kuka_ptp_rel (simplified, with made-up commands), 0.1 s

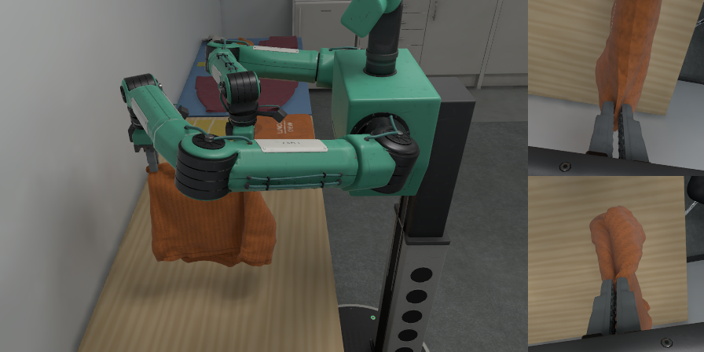R joints 95 6 -79 111 99 -98 107, 387 89 1251, -1 1 -100, 0 100 1, 3. L joints 105 25 -97 88 -77 90 -118, 627 88 1248, 1 0 -100, 0 100 0, 6. Torso joints 800. Base. Camera 302 1088 1896, 3 -82 -57, -100 -2 -3

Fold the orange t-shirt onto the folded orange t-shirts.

R: PTP_REL {A1 0.17, A2 -0.04, A3 0.18, A4 -0.16, A5 0.22, A6 -0.14, A7 -0.07}
R: GRIP(0.3)
L: PTP_REL {A1 0.14, A2 -0.06, A3 0.09, A4 -0.14, A5 0.14, A6 0.17, A7 -0.06}
L: GRIP(7.0)
SET_torso({t1 -1.9})
